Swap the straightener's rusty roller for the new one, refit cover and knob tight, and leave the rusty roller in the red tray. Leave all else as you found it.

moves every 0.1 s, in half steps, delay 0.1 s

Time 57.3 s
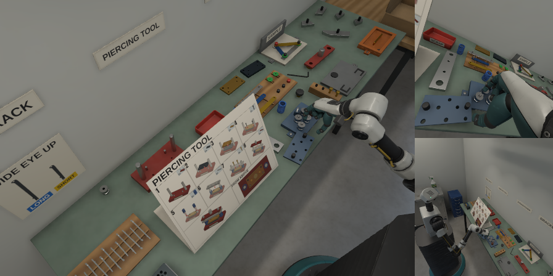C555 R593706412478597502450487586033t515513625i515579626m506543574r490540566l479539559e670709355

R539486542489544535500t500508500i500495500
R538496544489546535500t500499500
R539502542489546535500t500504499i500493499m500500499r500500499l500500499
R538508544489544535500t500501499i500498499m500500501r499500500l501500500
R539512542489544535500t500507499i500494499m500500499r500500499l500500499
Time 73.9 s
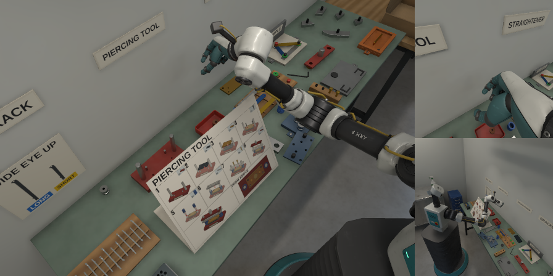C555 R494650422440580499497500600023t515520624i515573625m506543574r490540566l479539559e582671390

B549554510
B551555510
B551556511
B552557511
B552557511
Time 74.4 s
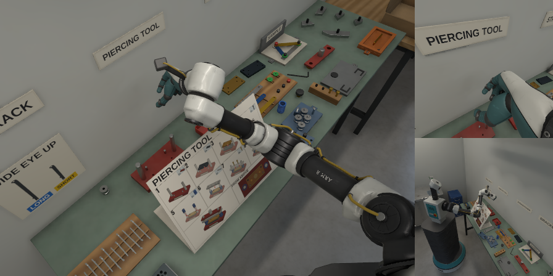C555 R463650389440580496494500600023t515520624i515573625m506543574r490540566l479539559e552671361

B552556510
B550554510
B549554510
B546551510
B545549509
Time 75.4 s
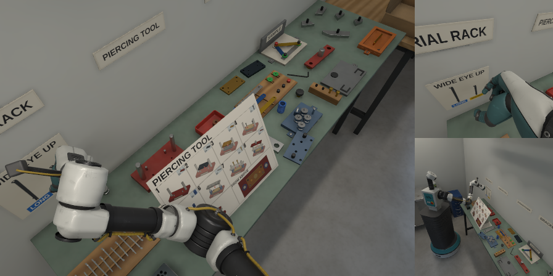C555 R409650327440580493487500599023t515520624i515573625m506543574r490540566l479539559e500671304

B523525505
B518520503
B514515503
B509510502
B505505501
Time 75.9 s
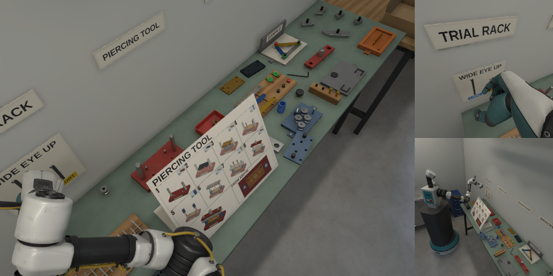C555 R398650313440580492486500599023t515520624i515573625m506543574r490540566l479539559e488671290

hold
hold
hold
hold
hold
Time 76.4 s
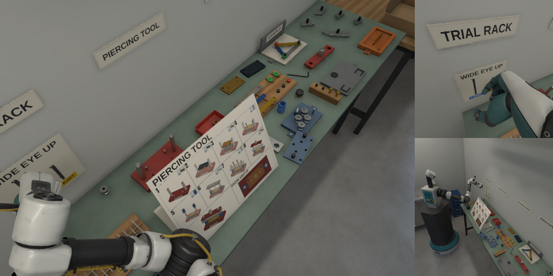C555 R398650313440580491486500599023t515520624i515573625m506543574r490540566l479539559e486671288

R504506502500504500500
R511520513500510500500
R518538526500516500500
R523552534500522500500
R525566540500526500500
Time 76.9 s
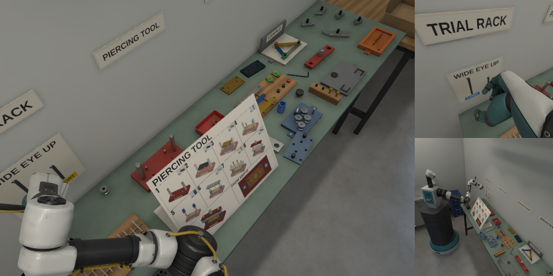C555 R399656317440580496494500600023t515520624i515573625m506543574r490540566l479539559e490671291

R526570542502530500500
R526572542500530500500
R526572542500530500500
R526572544500530500500
R526572544500530500500
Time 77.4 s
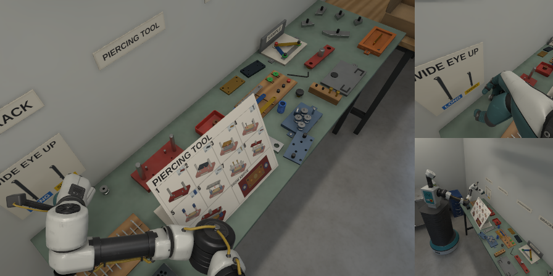C555 R406676329441580512520500598023t515520624i515573625m506543574r490540566l479539559e502673295

R526572544500530500500
R526572544500530500500
R526574542500530500500
R524572542502530500500
R525568540502528498500
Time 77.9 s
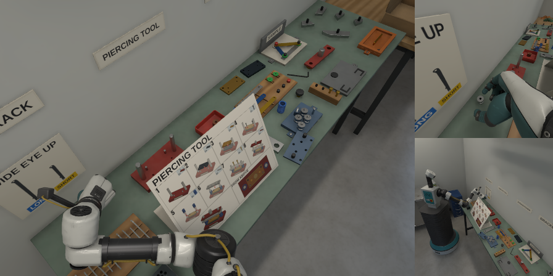C555 R412695342446580527545500589023t515520624i515573625m506543574r490540566l479539559e503681291

R523562536500526498500
R518546528500520500500
R512530519500514500500
R507512509
hold
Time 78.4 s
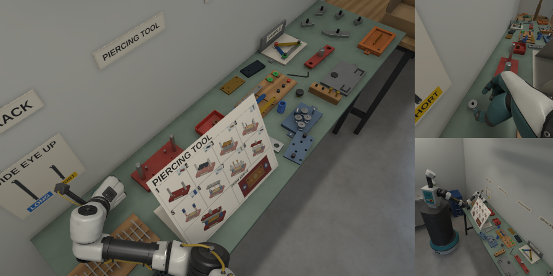C555 R416709350452580536560500580023t515520624i515573625m506543574r490540566l479539559e499687286

hold
hold
hold
R502496498
R502496500
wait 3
R500504500t500499500i500501500
R495516506
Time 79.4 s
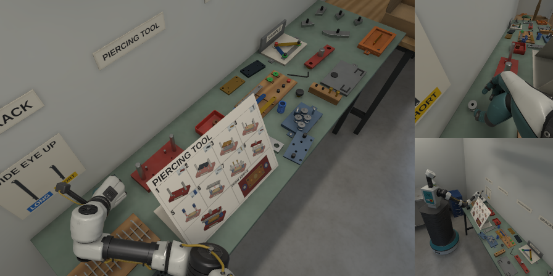C555 R417709351452580536560500580023t515520624i515573625m506543574r490540566l479539559e499687285

R491532511
R487540515
R487544515
R487540513502502502500
R489532511
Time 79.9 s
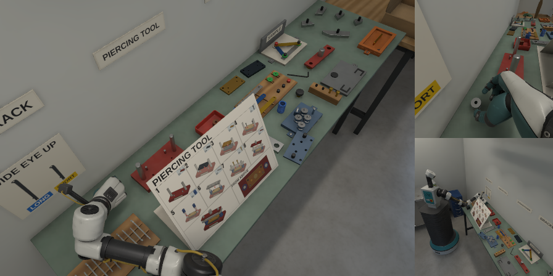C555 R414718354453580536560500580024t515519624i515574625m506543574r490540566l479539559e494689281

R491524507t500505500i500496500
R496516504
R498508500t500505500
Rt500504500i500496500
R502496498t500504500
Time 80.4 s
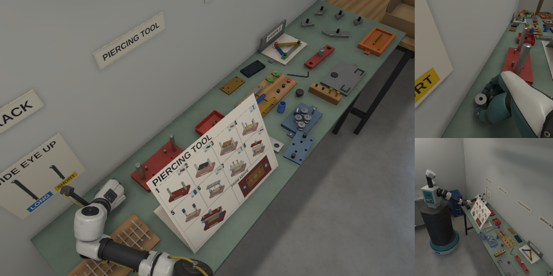C555 R411725356452580537561500579018t515524624i515571625m506543574r490540566l479539559e489689277

Rt500504500i500496500
Rt500504500i500496500
R502496498500498500500t500504500
Rt500502499i500498499
Rt501507498i501494498m500500498r500500498l500501499
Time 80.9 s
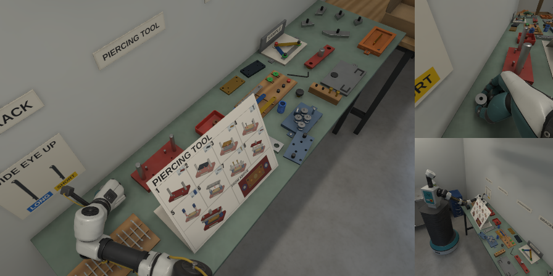C555 R411725356452580537561500579012t515528625i515568626m506543574r490540566l479539559e488689277

Rt501511497i501489497m500500497r500500497l500500497
Rt501512497i501488497m500500497l501500497
R502488496m500500497r500500497l501500497
R502478496t501512497m500500497r500500497l501501497
R504458498m500500497
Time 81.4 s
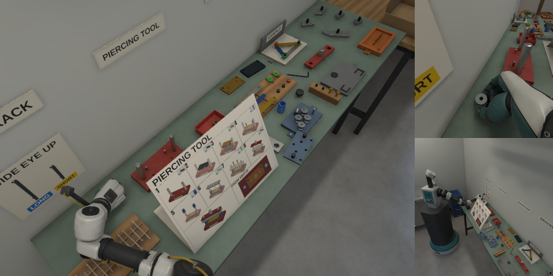C555 R411725356452580536560500580011t515529624i515566625m506544571r490540563l479539556e489689277

R504442496m500500497r500500497l500500498
R501426488500498500500m500500497l500500498
R498420476500492502500m500500497r500501497
R494412459502486504500
R491414443502480504500m500500497l500501499
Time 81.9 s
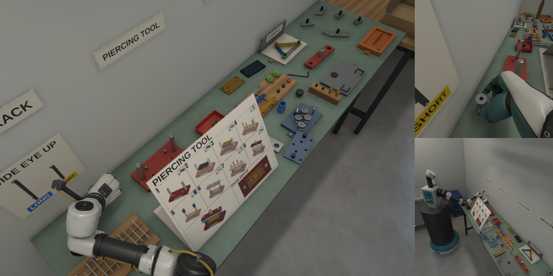C555 R410711354451580535559500581010t515530624i515566625m507544566r490540559l479540553e491686281

R486414431501476506500m500501498r499501499
R485414424501472506500
R485416422501472506500
R485414422503472506500m500501499r500501499l500501499
R483414422503472506500
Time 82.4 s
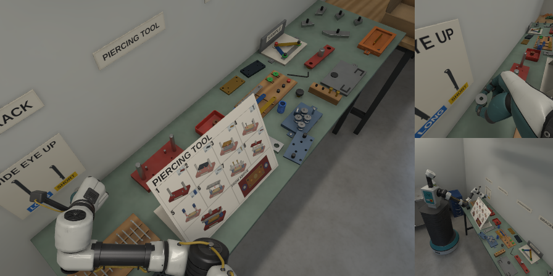C555 R407690337441576525540501591011t515530624i515566625m507545563r490541557l479541552e499683288

R483414422501472506500
R483416424501472508500
R483416424501472508500
R482420426501472506500
R486424432501476506500
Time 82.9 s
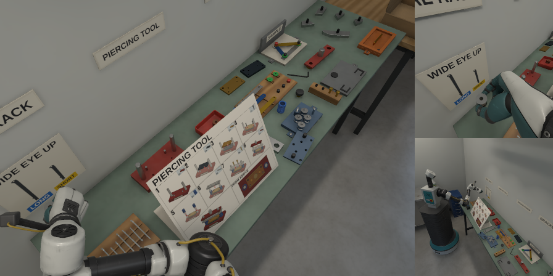C555 R402669317431572511517501599011t515530624i515566625m507545563r490542556l478541551e497680289

R489440447502482504500
R491458463502486504500
R496476480
hold
hold
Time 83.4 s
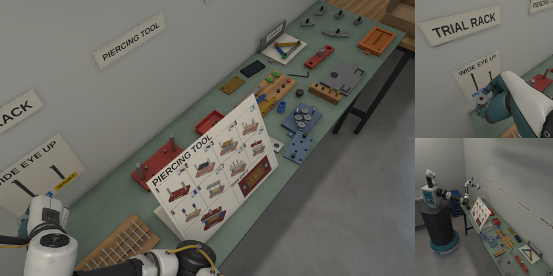C555 R399656305428569502502499600011t515530624i515566625m507545563r490542556l478541551e490680285

hold
hold
B499498499
B497496496
R502496498 B495493493
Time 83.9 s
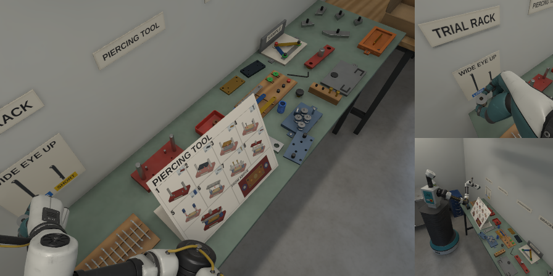C555 R399656305428569502502499600011t515530624i515566625m507545563r490542556l478541551e490680285

B494490490
B492486488
B489484485
B487481483
B486478480
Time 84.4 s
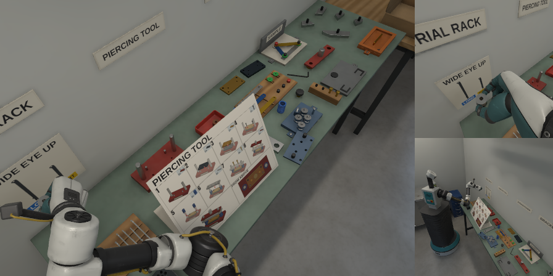C555 R408656318428569505506500600011t515530624i515566625m507545563r490542556l478541551e497680293

B485476478
B483474476
B481472474
B479469471
B478468469
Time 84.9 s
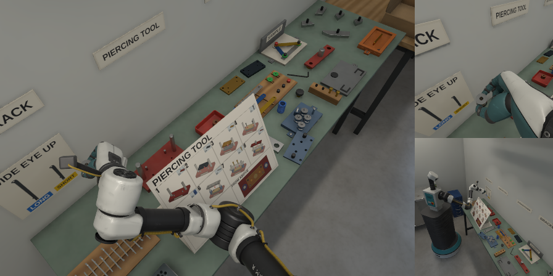C555 R428656343429569511515500599011t515530624i515566625m507545563r490542556l478541551e514680310

B476466467
B475464466
B475463466
B474462465
B473461463
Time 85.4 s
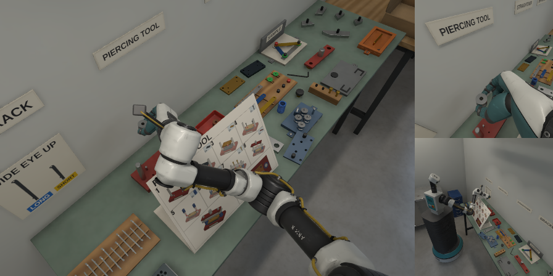C555 R460656374430569519527500596011t515530624i515566625m507545563r490542556l478541551e540680330

B473460462
R504494498500500500500 B473460462
B473460462
Rt500512496r500501499 B472459462
B473460463
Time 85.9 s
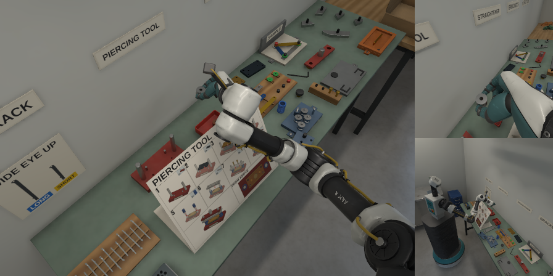C555 R499656405434569529539500592011t515530624i515566625m507545563r490542556l478541551e573680350

B473460463
B474462464
B474463464
Rt502511497 B475463465
B476464467
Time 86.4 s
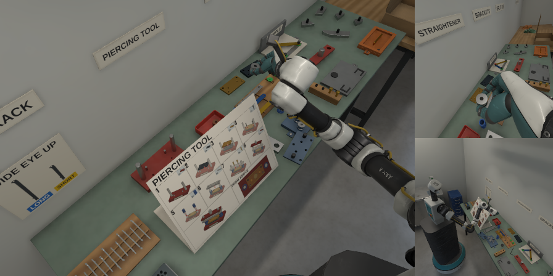C555 R542656429438569537551500586011t513530624i515566625m507545563r490543556l478541551e607680366

B477466468
B478468470
B479470471
B481472474
B483474476
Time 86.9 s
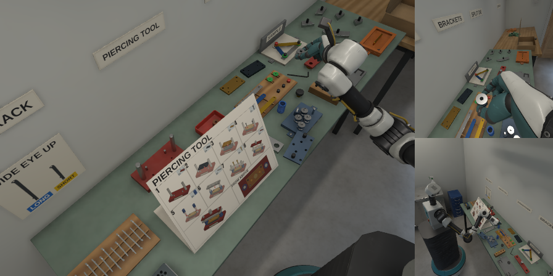C555 R579656445443569544560500580011t513530624i515566625m507545563r490543556l478541551e638680375

B485476478
B486479480
Rt503511497 B488482483
B490485486
B492487488
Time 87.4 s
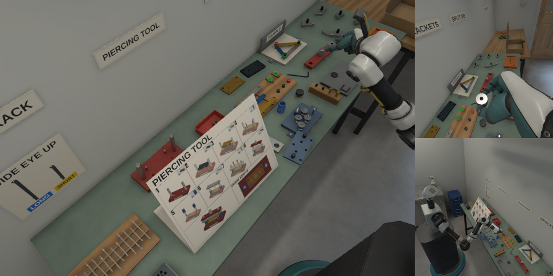C555 R605656453446569548566500575011t514530624i515566625m507545563r490543556l478541551e659680379

B494490491
B496493494
B498497497
hold
hold
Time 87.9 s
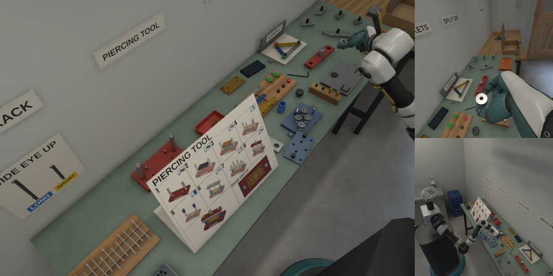C555 R614656456447569549568500573011t515530624i515566625m507545563r490543556l478541551e668680380

hold
hold
hold
hold
hold
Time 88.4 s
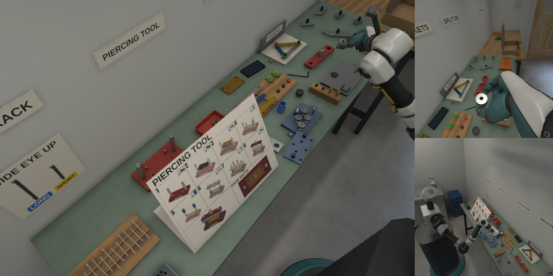C555 R613656456447569549568500573011t515530624i515566625m507545563r490543556l478541551e668680380

hold
R495510490500496498500
R493530483498490498500
R488556475496484496500
R485574467497478494500
R479590460497474492500
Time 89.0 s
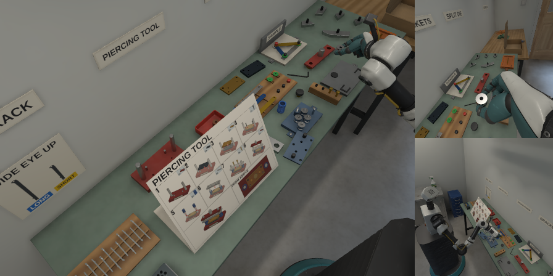C555 R612662453446571545563499577011t515530624i515566625m507545563r490543556l478541551e675680379

R478594458495472492500
R475596460495472493500
R475598460495472493500
R475596462495472492500
R477592464495474492500
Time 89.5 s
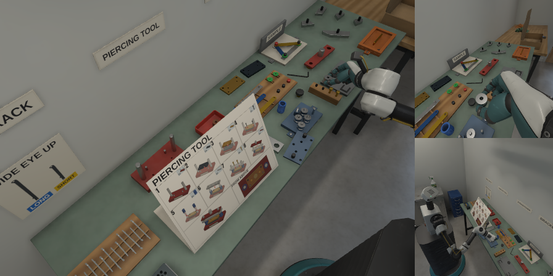C555 R607688443442576529543499590011t515530624i515566625m507545563r490543556l478541551e692681372

R483582470497480494500
R488568479498486496500
R493548487498492498500
R497528494
R498510498
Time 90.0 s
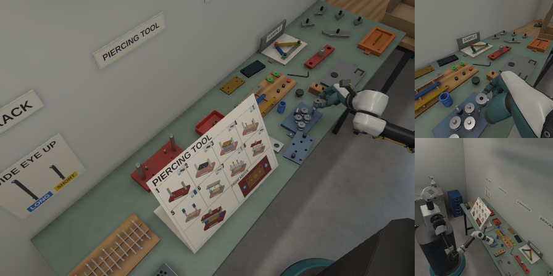C555 R603708436442580517528500596011t515530624i515566625m507545563r490543556l478541551e690693363

hold
hold
hold
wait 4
R498498498
R498502498
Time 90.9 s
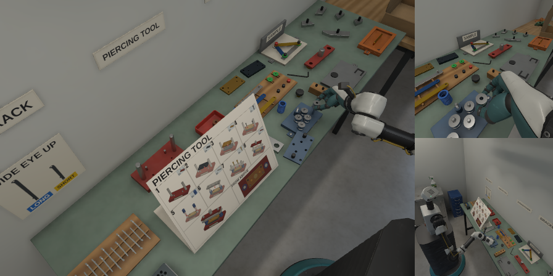C555 R603710436442580517528500596011t515530624i515566625m507545563r490543556l478541551e690694362

R500504498
R500506498
R500508498
R498510498
R498508498
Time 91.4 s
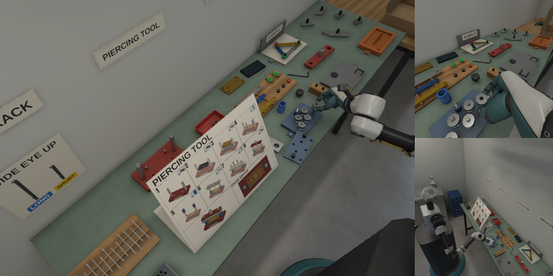C555 R603712436442580517528500596011t515530624i515566625m507545563r490543556l478541551e690695361

R498506498
R500508498
R500508498
R500508498
R498508498
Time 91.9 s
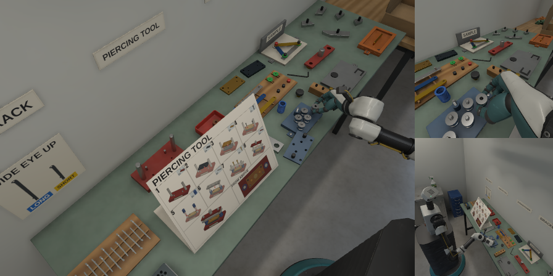C555 R603715436442580517528500596011t515530624i515566625m507545563r490543556l478541551e689697359

R498508498
R498506498
R500508498
R500508498
R498508498
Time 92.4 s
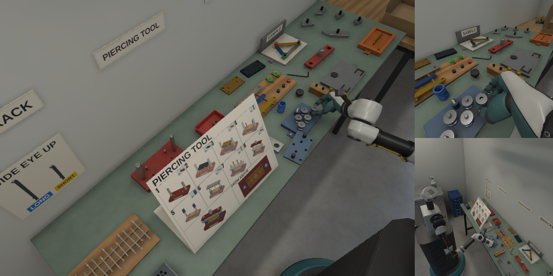C555 R603718436442580517528500596011t515530624i515566625m507545563r490543556l478541551e688698358

R498506498
R498506498
R500506498
R498504498
hold
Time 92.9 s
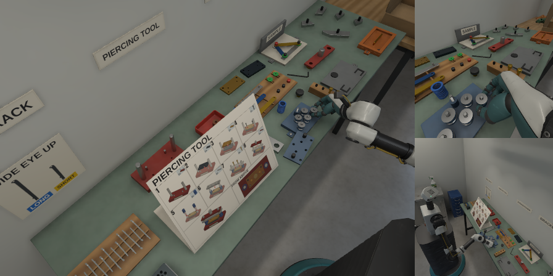C555 R603720436442580517528500596011t515530624i515566625m507545563r490543556l478541551e687700356

R498498498
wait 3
Rt501508498i501491498
Rt500503499i500497499
Rt500499500i500501500
Rt500497500i500503500
hold
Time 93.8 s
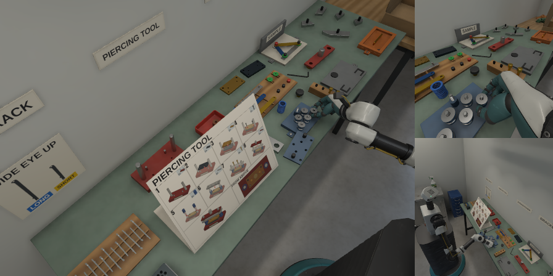C555 R603721436442580517528500596013t514529624i515568625m507545563r490543556l478541551e687700356

hold
R500496498t500497500i500499500m500499503r500499502l500499501
R500490498t501497500i500500501m500499506r500497503l500498505
R500480498i500501500r500498506l500499504
R500466498t501498501m500499504r500499504l501498504
R502452496m500500502r500500503l501499504
